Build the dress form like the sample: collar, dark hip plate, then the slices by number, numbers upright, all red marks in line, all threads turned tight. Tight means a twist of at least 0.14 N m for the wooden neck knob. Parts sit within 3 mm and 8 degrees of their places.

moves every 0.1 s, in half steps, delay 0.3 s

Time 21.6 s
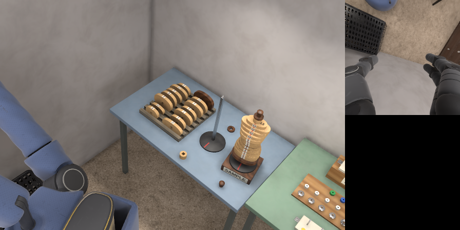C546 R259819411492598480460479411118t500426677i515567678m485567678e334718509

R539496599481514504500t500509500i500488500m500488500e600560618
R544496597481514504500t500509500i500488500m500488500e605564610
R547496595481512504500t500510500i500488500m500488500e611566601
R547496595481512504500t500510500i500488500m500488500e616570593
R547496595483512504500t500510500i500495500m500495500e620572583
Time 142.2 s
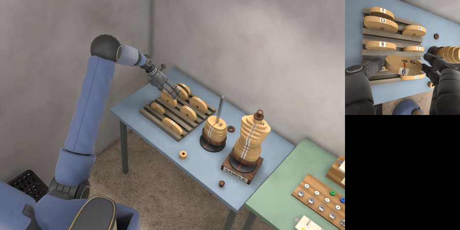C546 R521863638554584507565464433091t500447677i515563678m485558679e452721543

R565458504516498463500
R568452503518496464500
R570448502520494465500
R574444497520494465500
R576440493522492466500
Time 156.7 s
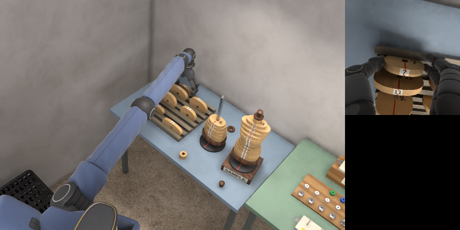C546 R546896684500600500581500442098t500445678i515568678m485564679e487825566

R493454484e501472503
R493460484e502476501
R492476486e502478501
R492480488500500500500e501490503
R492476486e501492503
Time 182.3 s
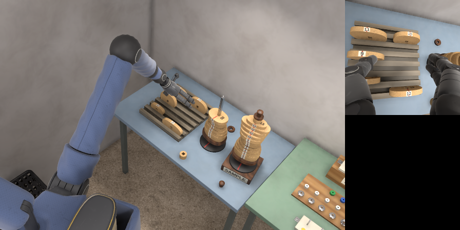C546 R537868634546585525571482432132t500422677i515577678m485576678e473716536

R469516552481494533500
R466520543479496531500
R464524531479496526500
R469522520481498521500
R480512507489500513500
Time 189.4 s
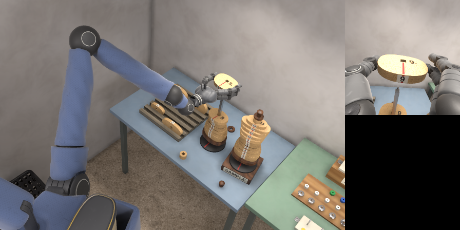C546 R585793587573500568568490427119t500432679i515577678m485570679e432716547

hold
R499516497
R499534497499500502500
R498554499
R496564499
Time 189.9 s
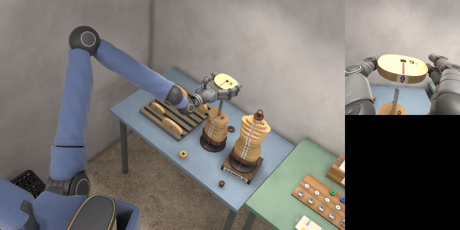C546 R585793587573499568568490427119t500432679i515577678m485570679e432716547

R497564497e549514506
R499554497e548512504
R499540497e542508501
R499530497e536508501
R499522497e530506501
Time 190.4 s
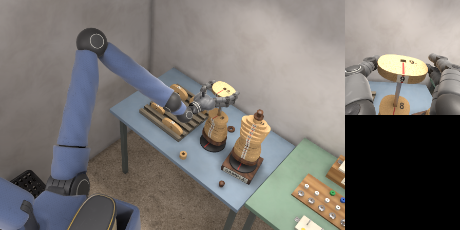C546 R584808587573500568568490427119t500432679i515577678m485570679e439719549

R499516497e523508501
Re515506499
R499500497e508504501
Re506504502
Re506504502
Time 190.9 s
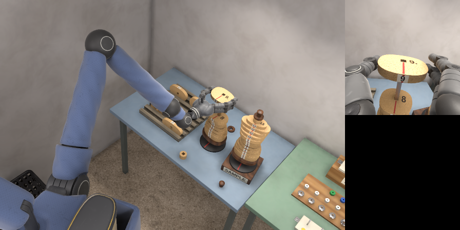C546 R584816587573500568568490427118t500432679i515577678m485570679e446720549

Re508504501
Re508504501
R499500497
R499514497
R499534497
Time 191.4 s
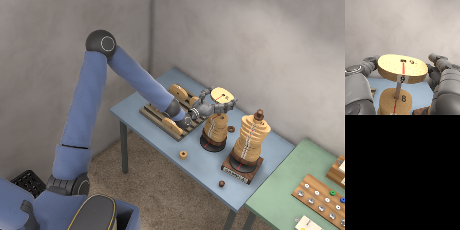C546 R584816587573500568568490427118t500432679i515577678m485570679e447720549

R501558498
R501572498
R499580497e581542508
R499580497e569560521
R498572499e566560519
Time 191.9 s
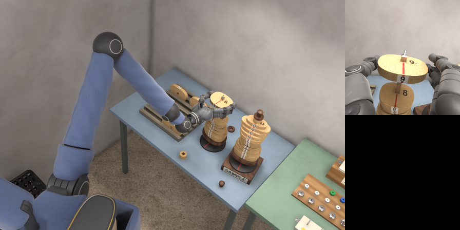C546 R584826587573501568568490427118t500432679i515577678m485570679e453722549

R498560499e572542502
R499540497502500501500e563528492
R500526496
R499512497
hold
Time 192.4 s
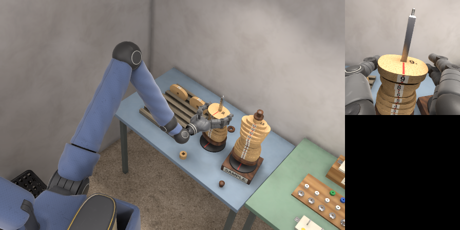C546 R584846587573501568568490428118t500432679i515577678m485570679e471734551

hold
R497498497t500510501m500485501
Rt500503501m500495501
R496496494t500499500i500501500m500501500
R492494493t500498500i500503500m500502500
R481486484498500499500t500497500i500504500m500503500
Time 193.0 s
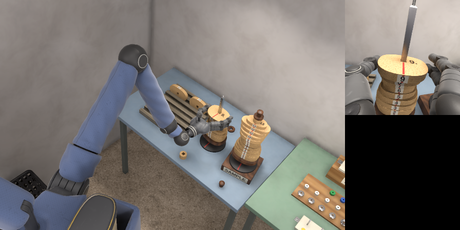C546 R584848587573501569568490428119t500432679i515577678m485570679e478735549

R468476477496502500500t500496500i500505500m500504500
R467476485487506499500t500492499i500502500m500506500e458466497
R470482499481510499500t500493498i500498500m500505499e442466501
R470490510476512501500t500494498e433464502
R467490517471514504500m500502499e426460497
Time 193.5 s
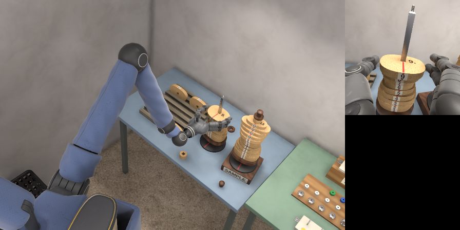C546 R581846584573502568568489427127t500428679i515581678m485574679e477731547

R465488519466514504500e423458494
R463490522466514506500e416464495
R463492529466514506500
R463494535465514508500
R465496540466512510500
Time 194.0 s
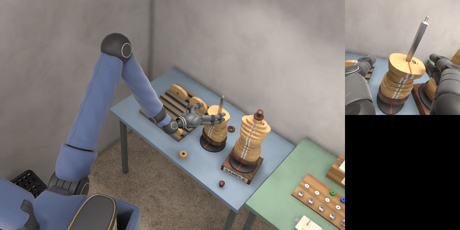C546 R573844587580517557560472425137t500420677i515579678m485579678e459719545

R465498546466512515500
R464500555467510517500
R463504561469508518500e497492492
R466508566470508521500e524496492
R469514574473506526500e537506499
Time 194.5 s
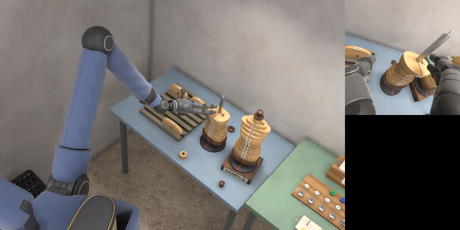C546 R564844596584539538554453430137t500420677i515579678m485579678e445710541

R471518579476506529500e536520512
R476522583479504533500e539532522
R480524584482502534500e548540525
R487526583488502536500
R493532579490500537500
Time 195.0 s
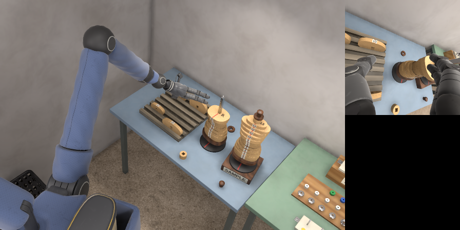C546 R554848615575563520560447440137t500420677i515579678m485579678e448709539

R500532573494500536500
R505534569496500537500
R513536561496502537500
R521538551497502535500
R528536539500502534500
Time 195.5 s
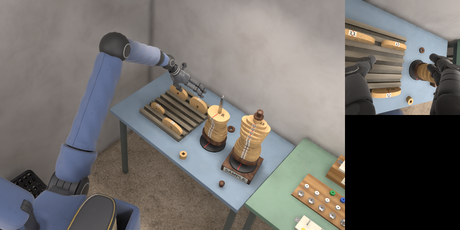C546 R551857637551585509574462444137t500420677i515579678m485579678e463720544

R530534527501502530500
R535532514500502528500
R540532501496504526500e565590515
R546530492495504524500e561592515
R544528487495504519500e554586510
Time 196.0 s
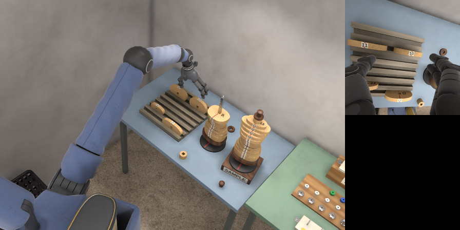C546 R556868650522597506581485443137t500420677i515579678m485579678e484738547

R540522481496504516500
R524512483496502509500
hold
hold
hold
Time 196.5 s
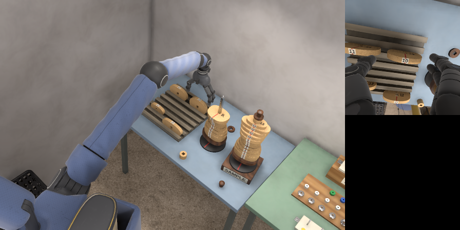C546 R566877649501600501580500441137t500420677i515579678m485579678e500755547

hold
hold
R499496497
R499496497
hold
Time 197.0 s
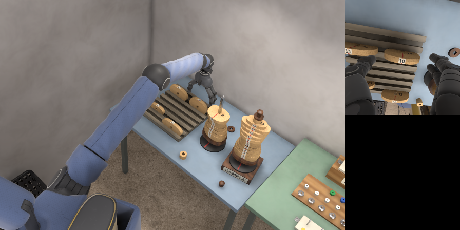C546 R568877648500600500580500441137t500420677i515579678m485579678e501757547

R499496497
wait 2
R496516499
R496538499
R496556500500502500500
R496558499
R496550499
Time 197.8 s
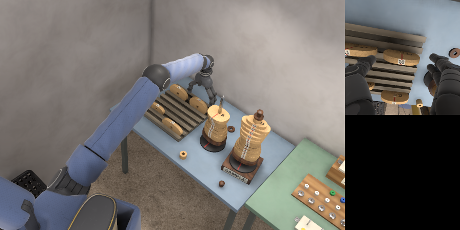C546 R568880648500600500580500441137t500420677i515579678m485579678e501758547

R497538497
R497520497
hold
hold
hold
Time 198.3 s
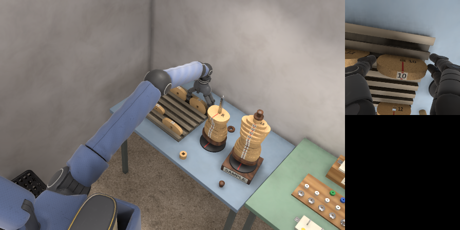C546 R568894648499600500580500440137t500420677i515579678m485579678e503766550

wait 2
Rt500507501m500488502
Rm500486503
Rt500506501m500488502
Rt500505500m500489501
Rm500487501
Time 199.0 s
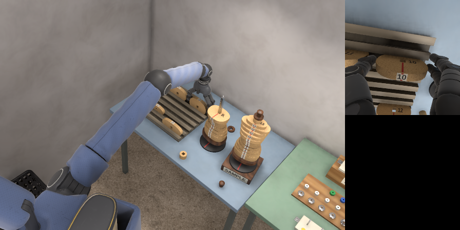C546 R568894648500600500580500440130t500423677i515579678m485573679e503767550

hold
Rm500489501
Rt500506501
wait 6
R497474497
R497450497
R498422495
R497410497501500498500
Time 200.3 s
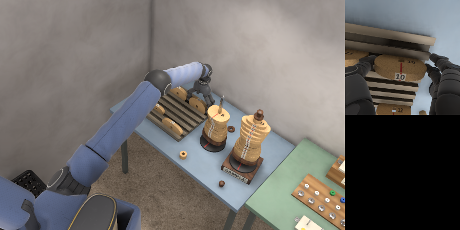C546 R568894648500600500580500440128t500423676i515579678m485568680e503767550

R494406498499500491500e477466499
R490410498498502484500e466464506
R485424501497502475500e449466515
R483438500496502471500e440472522
R482450502496502466500e436482527
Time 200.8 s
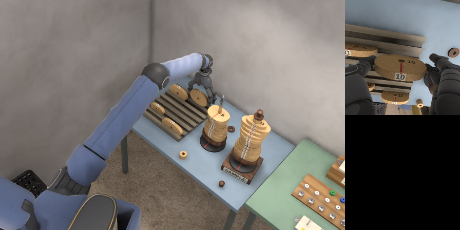C546 R567875648503600500580498440128t500423676i515579678m485568680e499754547

R484448502497500463500e438484527
R483452504498498461500e433488528
R484454502498498461500e426490529
R486456503500496461500
R490458505503494460500
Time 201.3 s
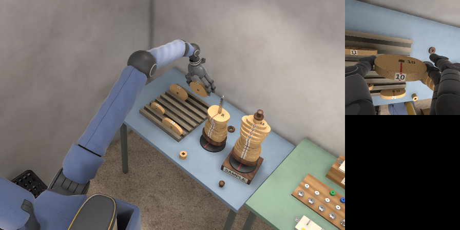C546 R565859649530595498575475439128t500423676i515579678m485568680e485741549

R492460503503492460500
R493462502504490463500
R496464499507488464500
R500464496510486463500
R502464490512486464500
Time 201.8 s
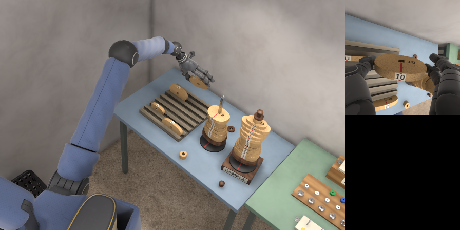C546 R563848650562579501564450442128t500423676i515579678m485568680e466733553

R506462485513486466500e454494508
R509464476516484470500e463490503
R514462469520482471500
R519458458523482475500
R522456449526482478500
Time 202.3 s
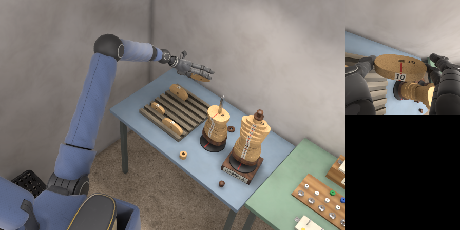C546 R564838649583554516553436444128t500423676i515579678m485568680e452727553

R525452437528482483500
R528450427531482486500
R530446417533482492500
R533446410536484497500e530462456
R533444405534484500500e539460451
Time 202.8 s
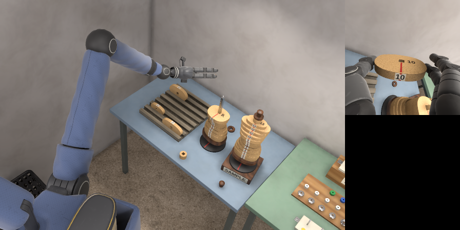C546 R569827639587529539548438439128t500423676i515579678m485568680e447718547

R533446404533486504500e512470468
R531444403534488507500e465492501
R529446404533490509500e435516530
R526446407531490510500e428534547
R526444405530490512500e432550559
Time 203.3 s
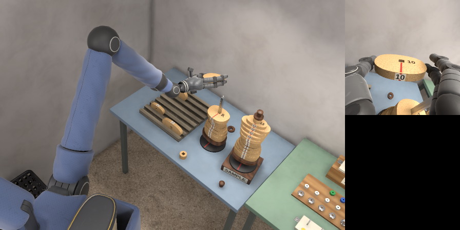C546 R576813616581512558557458430128t500423676i515579678m485568680e451705534

R525450413525492512500e447562563
R520462433520494510500e475552548
R512478458512496507500e501526524
R507490481e510508508
R502494494e508502501
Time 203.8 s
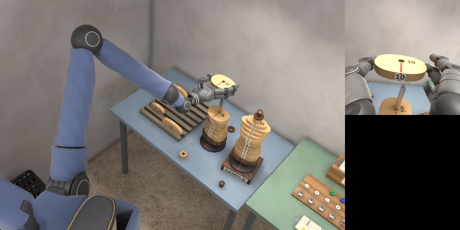C546 R583798591574502567566485427128t500423676i515579678m485568680e434714545

Re506502500
hold
R499508497
R501530498
R502552501
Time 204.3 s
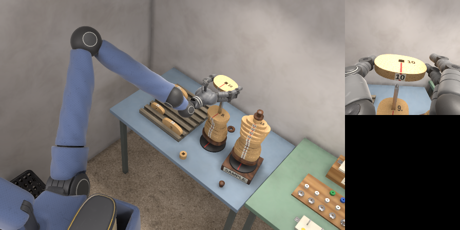C546 R585796586573500568568491427128t500423676i515579678m485568680e433717548

R502566501500502500500
R501564498
R499552497
R499538497
R499526497
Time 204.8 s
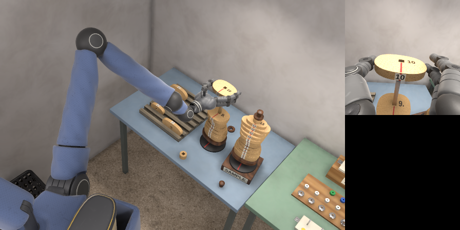C546 R585806586573501568568490427128t500423676i515579678m485568680e439719549

R499514497e524506499
Re515504499
hold
hold
hold
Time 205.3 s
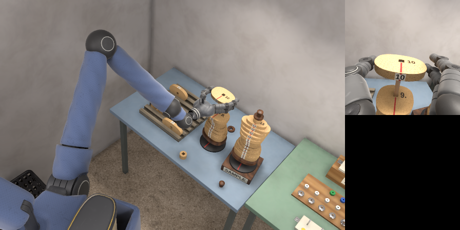C546 R585816586574500568567490427128t500423676i515579678m485568680e447720549

hold
R501498498
hold
R501498498
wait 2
R501518498
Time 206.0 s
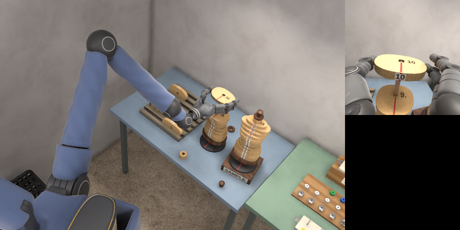C546 R585816586574500568567490427128t500423676i515579678m485568680e447720549

R501542498e550514498
R501568498
R501580498e577542511
R501584498e574556518
R500576500e567560520
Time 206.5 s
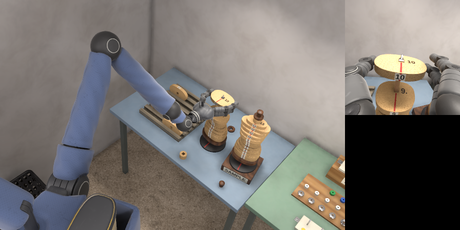C546 R585823586574501568567490427128t500423676i515579678m485568680e452722549

R501554498e558546510
R501532498
R501514498
hold
hold
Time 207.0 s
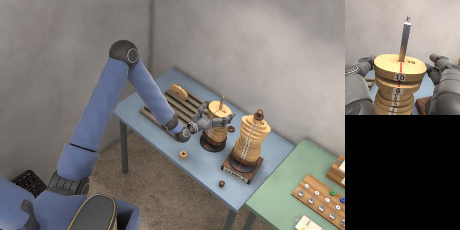C546 R585842586573501568568490427128t500423676i515579678m485568680e468733552

hold
R484486487498502499500t500503501m500495501
R466478478494502500500t500499500m500499500
R456476487483508500500t500498500i500502500m500501500e448460490
R451482505473512498500t500497500i500503500m500502500e425456494
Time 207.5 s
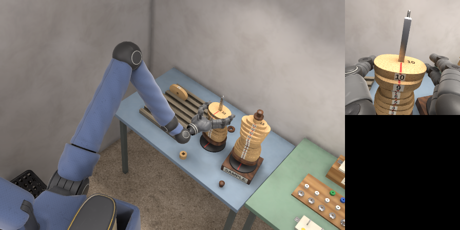C546 R585843586574501568567490427128t500423676i515579678m485568680e472734551

R452488518466514500500t500496500i500505500m500503501e416458495
R456496526463514501500t500493500i500506500m500509500e423462494
R456498530463514501500t500495500i500502500m500510499e439462487
R456498535464514503500i500498500m500508498
R454498540466516506500
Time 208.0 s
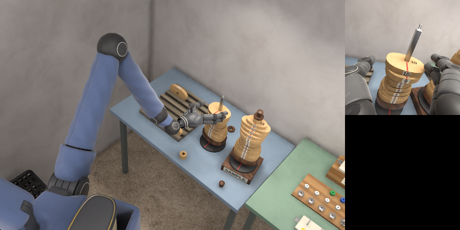C546 R575840586580514559560474425137t500419676i515584678m485572680e458722548

R451500548467516508500m500503499
R450504556467514513500
R451506565468514516500e499484485
R448512572469514518500m500501500e514494491
R447516580473514524500
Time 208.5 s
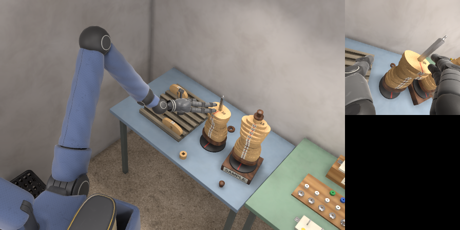C546 R563841597585533540552452429145t500414676i515583678m485582678e442713543

R451520588478512528500
R453522593482512530500
R457526595486510531500
R463530595491508533500
R468532593495506535500
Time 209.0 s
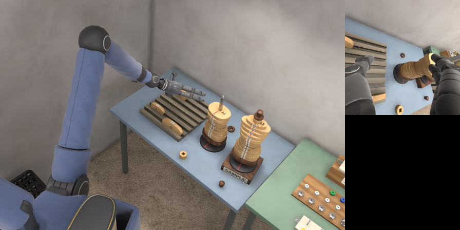C546 R549847618580557519554446436146t500414676i515583678m485584678e442711541

R473534592496506537500
R478534590500504539500
R483536588503504537500
R490536582503502537500
R492538576500500539500
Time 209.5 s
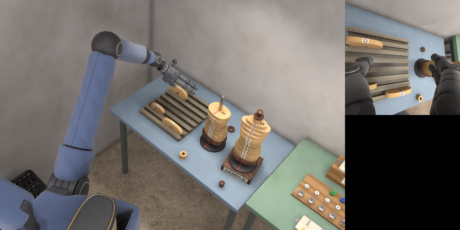C546 R539856644559580508564459435146t500414676i515583678m485584678e452721548

R498538570500500539500
R503540563500498539500
R508538550497496535500
R513536539495494530500
R513530528494492526500
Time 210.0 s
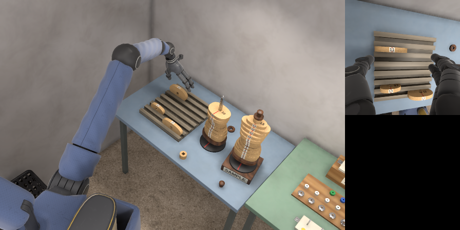C546 R536868666529596507573483434146t500414676i515583678m485583678e470739555

R514526520493492523500
R510518513493492519500
hold
hold
hold
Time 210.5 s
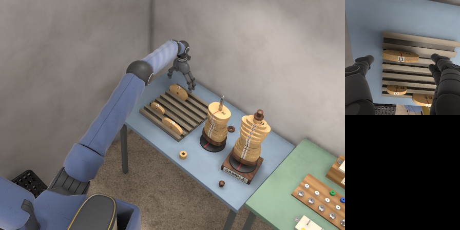C546 R539877675503600501579498439146t500414676i515583678m485583678e483765561

hold
R500520496
R500542496
R497556497
R500554496
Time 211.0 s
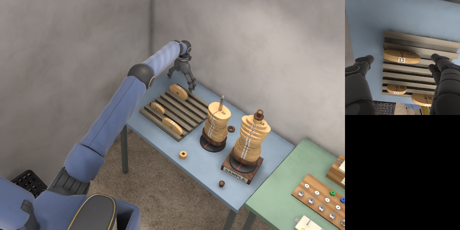C546 R539877675501600500580500440146t500414676i515583678m485583678e485770562

R498548495
R498538495502500501500
R500520496
hold
hold
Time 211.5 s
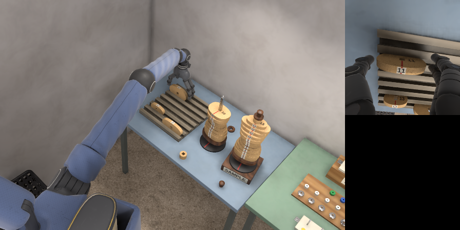C546 R539892675500600500580500440146t500414676i515583678m485583678e486778564

hold
Rt500503500m500496500
Rm500491502
Rt500504500m500490502
Rt500504500m500491501
Rt500504500m500493500
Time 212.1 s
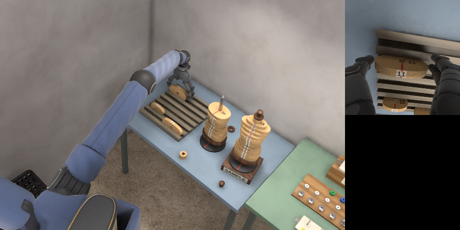C546 R539894676500600501580500440145t500415676i515583678m485582678e486780564

Rt500505500m500493500
Rt500506501m500491501
Rt500508501m500489501
Rt500511502
Rt500513503
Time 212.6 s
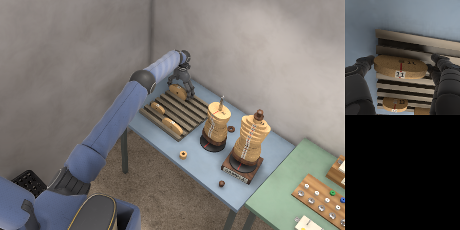C546 R539894676500600501580500440136t500420676i515583678m485573679e486780564

Rt500515503
hold
hold
hold
R498496493
hold
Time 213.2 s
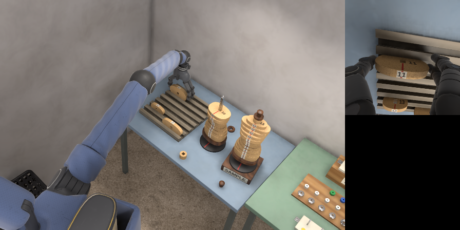C546 R539894676500600501580500440133t500424677i515583678m485576678e486780564

hold
hold
R498474495
R498452493
R502432490498502495500
